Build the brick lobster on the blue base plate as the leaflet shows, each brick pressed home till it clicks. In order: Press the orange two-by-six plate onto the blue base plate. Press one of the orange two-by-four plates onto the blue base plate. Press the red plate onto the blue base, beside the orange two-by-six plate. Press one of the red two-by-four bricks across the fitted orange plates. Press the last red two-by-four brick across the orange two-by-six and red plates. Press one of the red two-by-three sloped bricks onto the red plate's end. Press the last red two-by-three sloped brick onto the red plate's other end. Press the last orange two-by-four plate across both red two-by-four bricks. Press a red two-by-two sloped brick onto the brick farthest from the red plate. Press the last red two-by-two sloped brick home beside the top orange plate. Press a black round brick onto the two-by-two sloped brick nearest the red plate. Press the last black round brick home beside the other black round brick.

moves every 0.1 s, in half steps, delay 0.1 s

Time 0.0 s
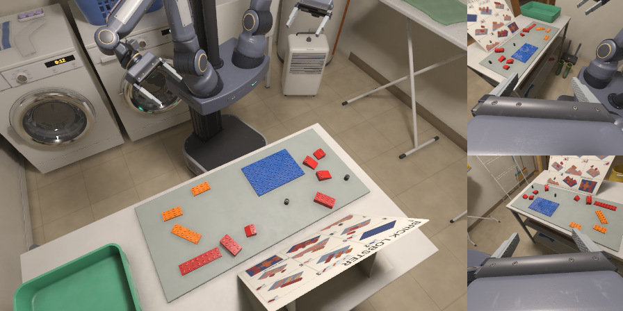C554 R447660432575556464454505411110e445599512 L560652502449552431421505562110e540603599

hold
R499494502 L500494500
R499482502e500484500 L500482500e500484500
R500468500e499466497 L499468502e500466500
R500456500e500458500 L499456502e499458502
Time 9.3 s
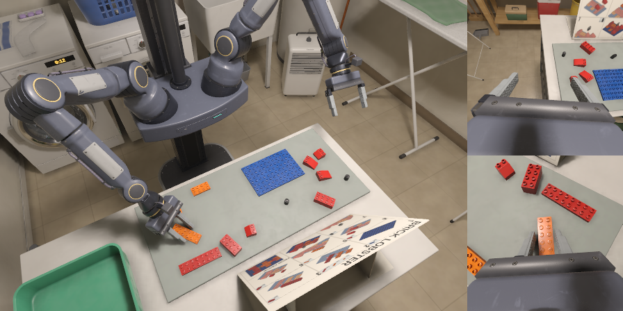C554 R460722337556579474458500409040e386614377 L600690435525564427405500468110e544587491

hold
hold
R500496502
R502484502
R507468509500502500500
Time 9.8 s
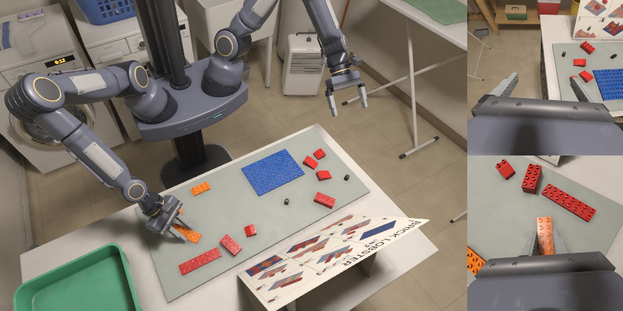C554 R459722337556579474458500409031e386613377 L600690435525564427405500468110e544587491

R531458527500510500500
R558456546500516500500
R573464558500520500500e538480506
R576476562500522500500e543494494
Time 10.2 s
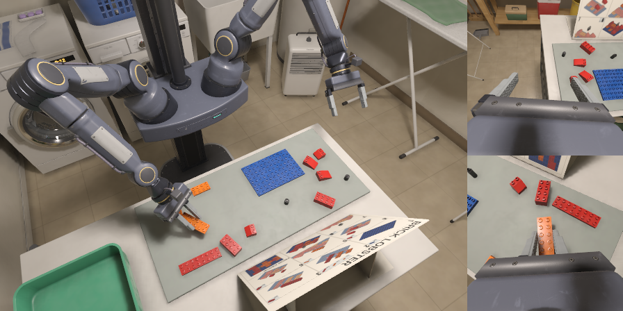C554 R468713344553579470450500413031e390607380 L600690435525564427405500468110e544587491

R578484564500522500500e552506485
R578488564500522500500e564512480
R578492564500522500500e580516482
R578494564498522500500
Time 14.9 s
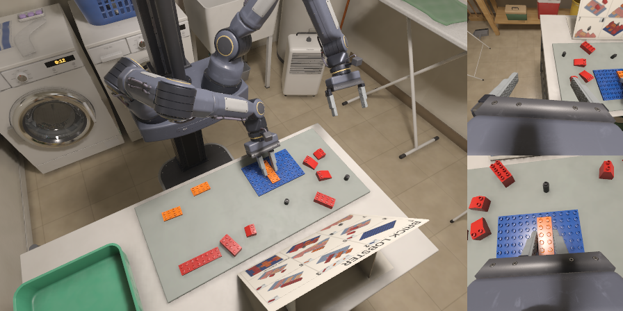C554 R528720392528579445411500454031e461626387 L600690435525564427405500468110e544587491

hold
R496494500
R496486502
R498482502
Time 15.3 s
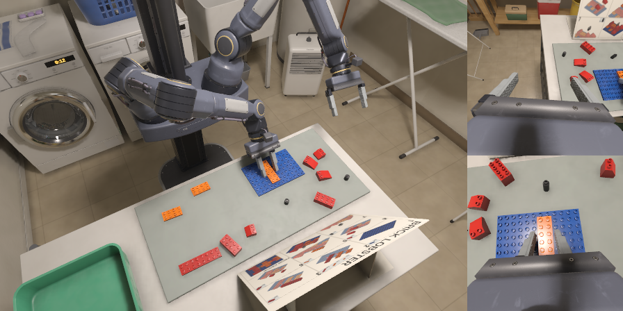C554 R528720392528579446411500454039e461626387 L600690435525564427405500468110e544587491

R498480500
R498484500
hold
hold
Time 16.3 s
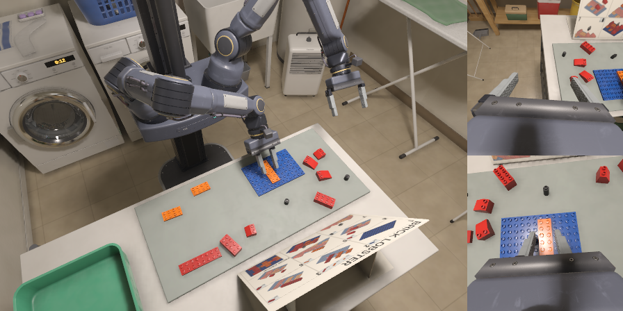C554 R528717392528579445411500454039e460624387 L600690435525564427405500468110e544587491

hold
hold
hold
R498498502492500497500
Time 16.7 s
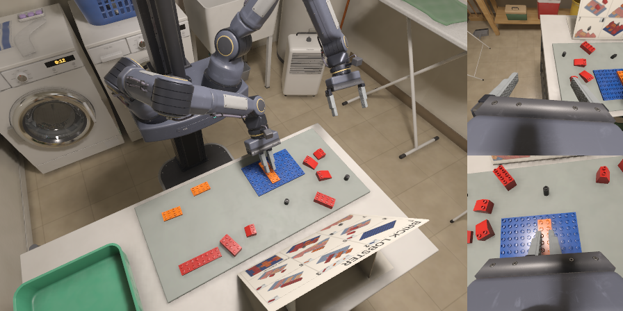C554 R528717392528579445411500454014e460624387 L600690435525564427405500468110e544587491

R498498502487500493500e513508507
R498498504483500490500
R498500502485500490500
R498504502490500495500
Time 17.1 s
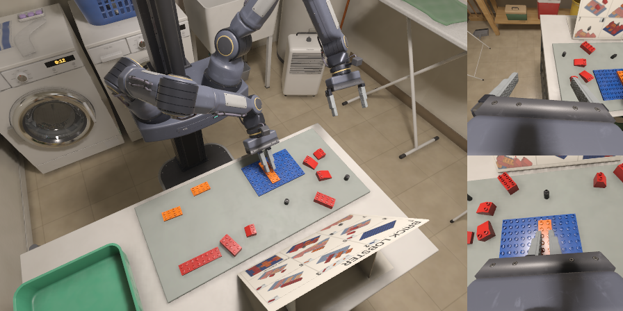C554 R528716392532572438411500454014e462625389 L600690435525564427405500468110e544587491

R496512500
R498520500
R498524500
R498530502
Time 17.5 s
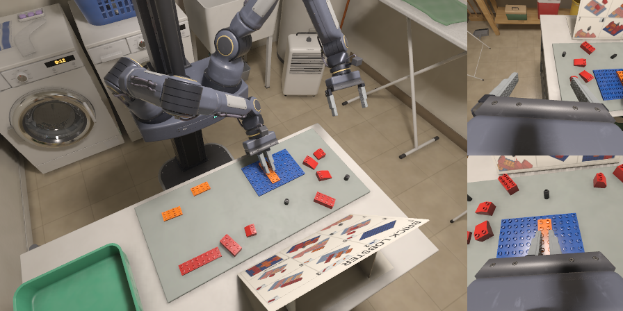C554 R528718392533569435411500455014e465627390 L600690435525564427405500468110e544587491

R496538502
R496534502
R496530502
R496516502
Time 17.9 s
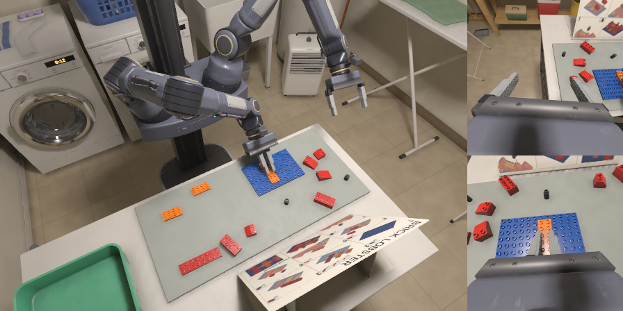C554 R528719392534567434411500455014e466628391 L600690436525564427405500468110e545587490

R496500502
R496498502
hold
hold
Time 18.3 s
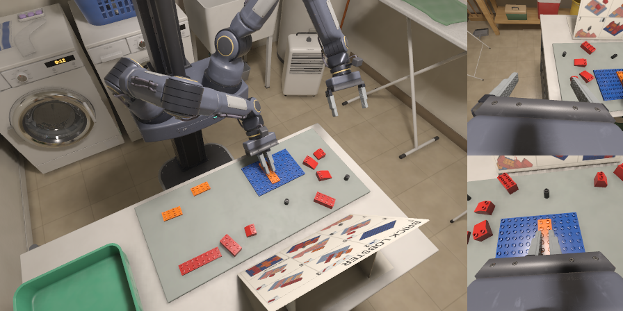C554 R528719392533569436411500454014e465627390 L601690435525564427405500468110e545587491

hold
R494480499500500500540
R486464497500500500540
R457458484500502500540
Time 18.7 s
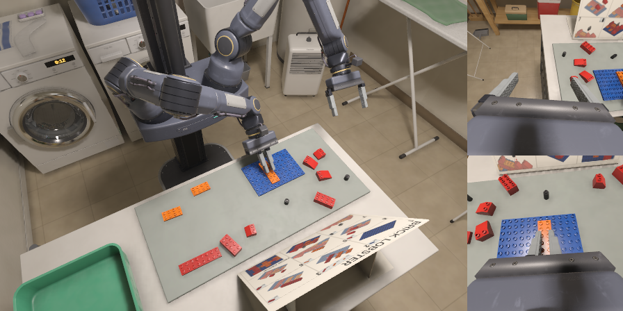C554 R528716392533569436411500454014e464626390 L600690435525564427405500468110e544587491

R428458473500502500540
R411466467500502500540
R403476462500502500534
R400484460498504500500
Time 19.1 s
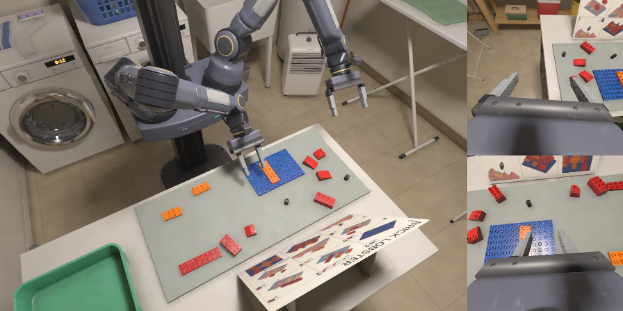C554 R512709385532569436411500455056e452616386 L600690435525564427405500468110e544587491

R401488462498504500500
R401492462500504500500
R399496462500504500500
R399500462e413484485
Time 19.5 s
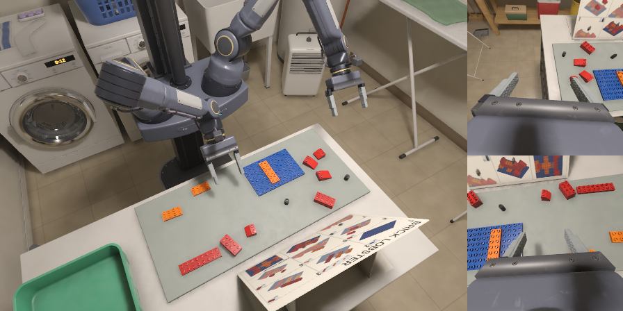C554 R490706377531569434409500458079e435609381 L600690435525564427405500468110e544587491

R400500460498504500500e409486489
R401504462e412488495
R401506462500504500500
R401510462
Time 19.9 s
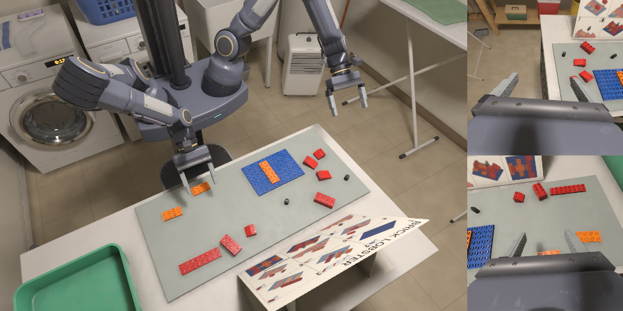C554 R468707368529569433409500460079e415605379 L600690435525564427405500468110e544587491

R403516464500502500500
R409522465498502500500
R423528470498504500500
R450528481
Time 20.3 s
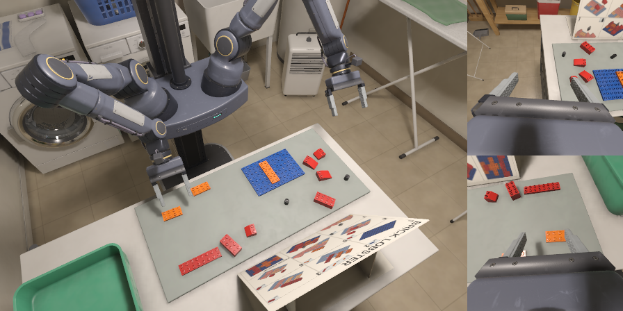C554 R451710361528568433408500461079e396605381 L600690435525564427405500468110e544587491

R475522491
hold
R496502502
hold
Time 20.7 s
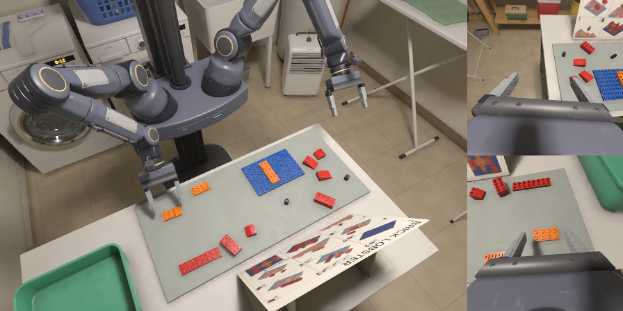C554 R444715358528568432407500462079e390609379 L600690435525564427405500468110e544587491

hold
R500500500
hold
R501504494
R504512484
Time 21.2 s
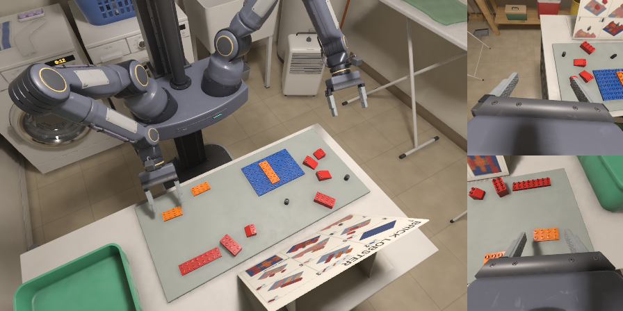C554 R443715358527568432407500462079e390609379 L600690435525564427405500468110e544587491

R506520483
R505526486
R503524492
R500516496
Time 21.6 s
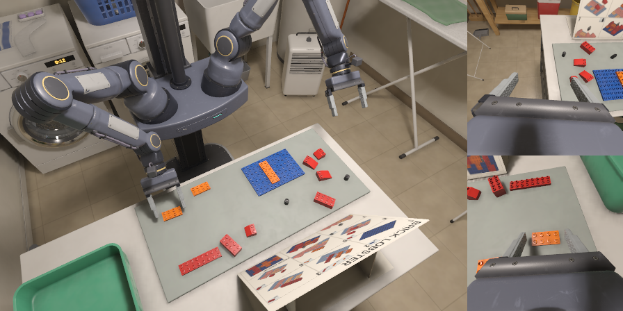C554 R445720354527568432407500462079e391613376 L600690435525564427405500468110e544587491

R498508502
R498502502
hold
hold
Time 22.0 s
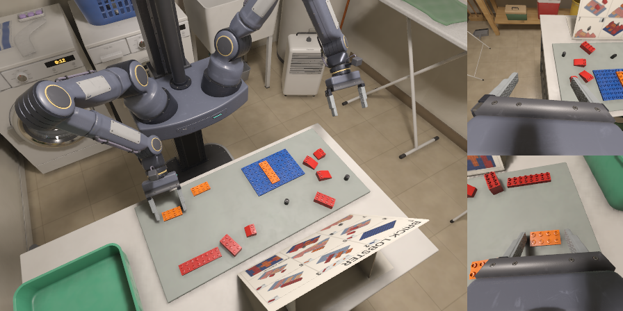C554 R445722354527568432407500462079e391616374 L600690435525564427405500468110e544587491

hold
hold
R500500502
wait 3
R498498502500500500460
R498498502500500500460
R500498502500500500460
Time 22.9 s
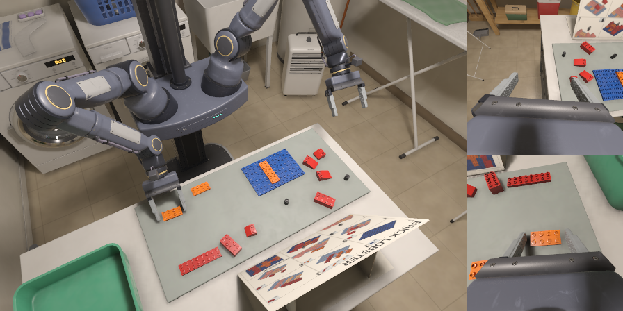C554 R445722354527568432407500462079e391616374 L600690435525564427405500468110e544587491

R500500502500500500460
R500500502500500500460
R498500502500500500490
R500490502500498500490
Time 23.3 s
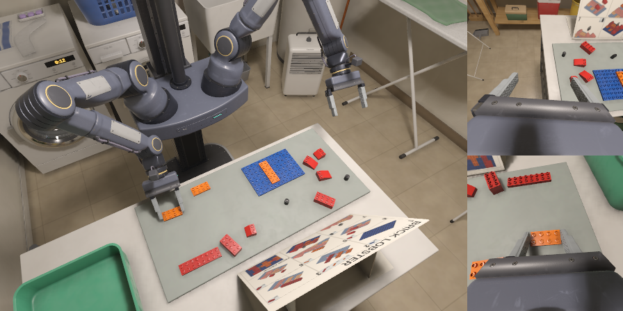C554 R445722354527568432407500462063e392616374 L600690435525564427405500468110e544587491

R502476502500498500490
R515464508500490500500
R534460518500476500500
R546466523500468500500
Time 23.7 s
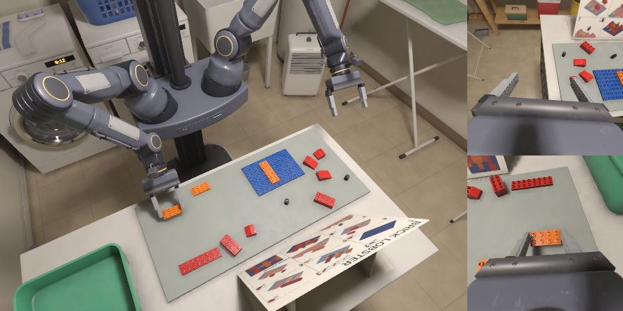C554 R447718355530569433409500459063e391611377 L600690435525564427405500468110e544587491

R550474525500464500500
R554482526500464498500
R554486526500464498500
R552488525500464500500e508492505
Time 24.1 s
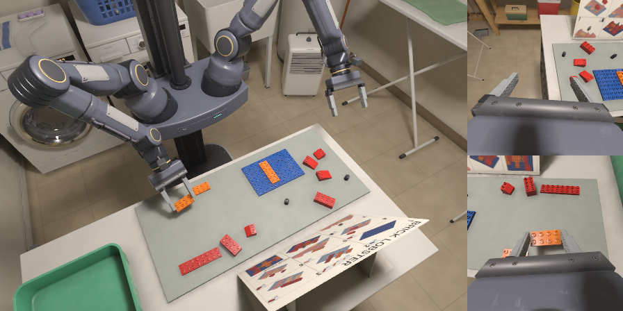C554 R458712360546569443422500437063e391605381 L600690435525564427405500468110e544587491

R550490525500464500500e508494503
R550494525500464498500e504502498
R553494528500464498500e505508494
R551494527500464500500
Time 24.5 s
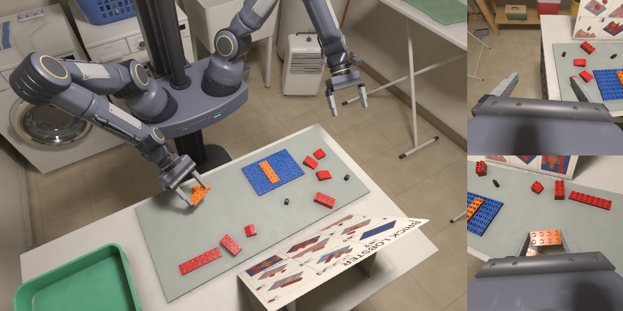C554 R469710365560568458442500418063e393604382 L600690435525564427405500468110e544587491

R550496525500464500500
R550498525500464500500
R550498525500464500500
R551500527500464498500
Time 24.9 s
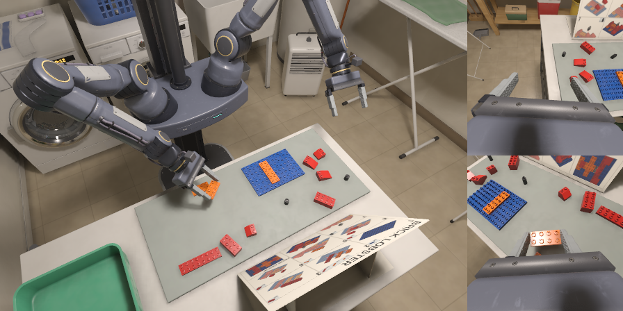C554 R481710370569569476467500406063e394607379 L600690435525564427405500468110e544587491

R551500527500464498500
R549502527500464500500
R548504527500466500500
R550504525500466500500
